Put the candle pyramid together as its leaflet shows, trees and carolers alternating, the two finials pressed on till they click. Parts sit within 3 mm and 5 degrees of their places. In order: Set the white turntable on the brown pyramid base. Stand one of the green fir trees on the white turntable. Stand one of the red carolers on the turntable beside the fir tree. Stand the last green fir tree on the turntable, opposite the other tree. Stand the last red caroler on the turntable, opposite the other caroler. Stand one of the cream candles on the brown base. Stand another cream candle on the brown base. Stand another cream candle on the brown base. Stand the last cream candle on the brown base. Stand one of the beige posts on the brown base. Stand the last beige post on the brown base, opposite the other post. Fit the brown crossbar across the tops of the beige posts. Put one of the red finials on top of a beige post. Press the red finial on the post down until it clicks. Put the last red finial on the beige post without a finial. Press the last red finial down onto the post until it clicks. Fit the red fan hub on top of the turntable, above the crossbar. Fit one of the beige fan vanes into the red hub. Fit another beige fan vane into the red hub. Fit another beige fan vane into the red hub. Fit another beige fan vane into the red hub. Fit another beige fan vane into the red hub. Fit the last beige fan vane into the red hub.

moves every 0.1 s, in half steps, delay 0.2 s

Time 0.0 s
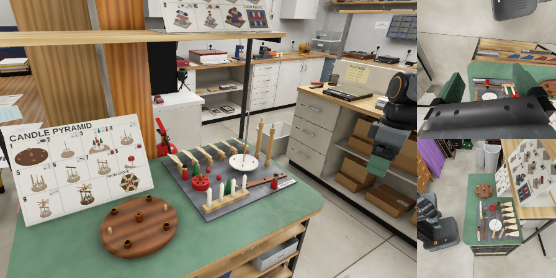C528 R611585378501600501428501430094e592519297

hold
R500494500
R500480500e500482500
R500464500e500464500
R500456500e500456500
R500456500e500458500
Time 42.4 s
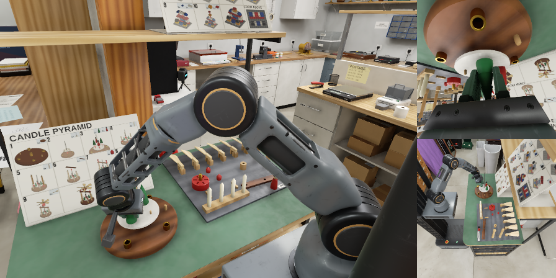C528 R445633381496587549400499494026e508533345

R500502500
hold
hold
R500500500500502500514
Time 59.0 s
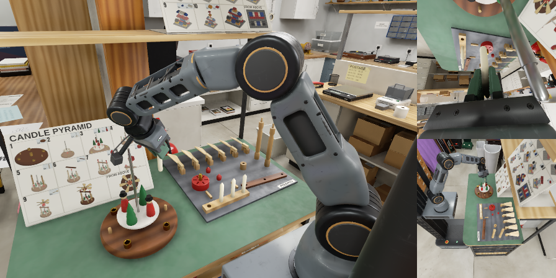C528 R457588403525587543414499551013e521523351

R404528506500492500500
R418568497
R432598489503498501500
R449616483
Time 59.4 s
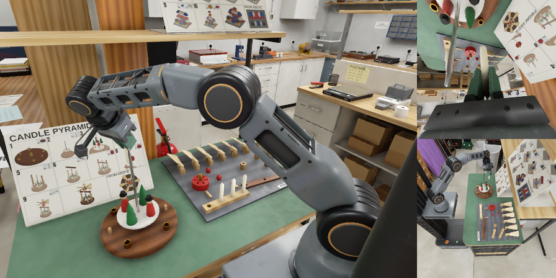C528 R438591404522587544411500545013e505541355

R461622481
R472614483
R484596485
R493568492
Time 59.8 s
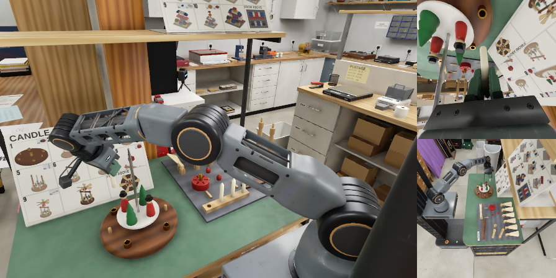C528 R427615400522586545411499545013e496559354

R499542498
R500520500
hold
hold
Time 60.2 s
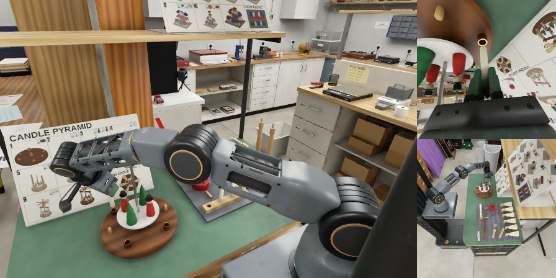C528 R426628398521586545410499544013e494564354

hold
R501504502
R503508501500502500500
R503510501
R502510499
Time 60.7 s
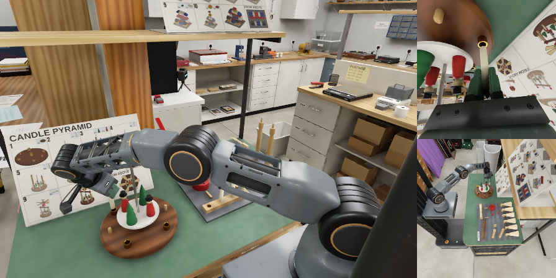C528 R426629398521586545411499545013e494565354

R500512500
R500512500
R500512500
R500510500
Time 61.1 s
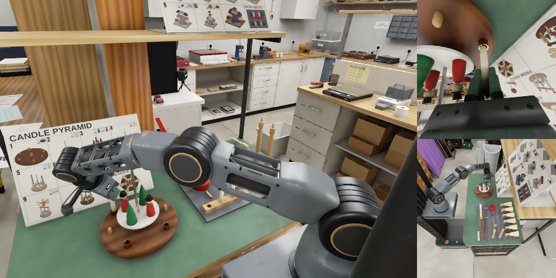C528 R426631398522586545411499545013e494566354

R500510500
R501512502
R501510502
hold
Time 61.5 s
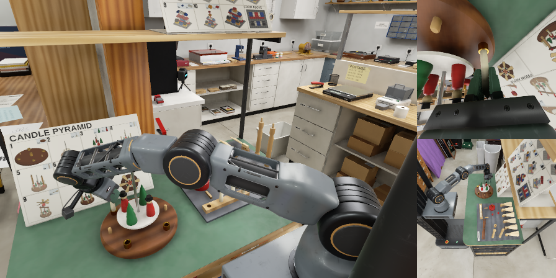C528 R426634398522586545411499545013e493568354

hold
R500502500500500500515
hold
hold
hold
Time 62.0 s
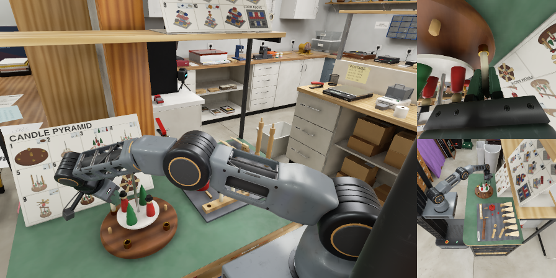C528 R426634399522587545411499545013e493568354

hold
hold
R500492500
R500480500
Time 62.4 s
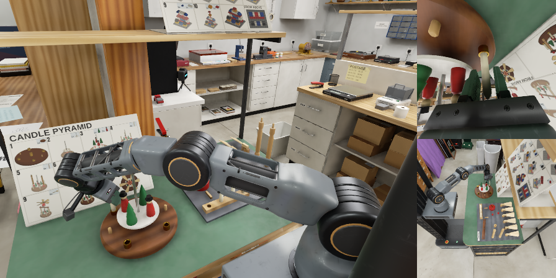C528 R426635399522587545411499545028e493568354

R500458500
R500430500
R503402501
R510384503
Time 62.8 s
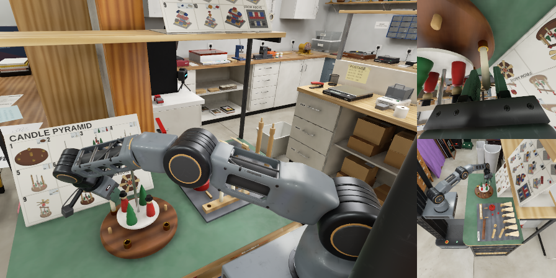C528 R426628399522587545411499545028e495563354

R524380508498504501500
R544386515494510502500
R566400522491516504500
R590426528488524507500
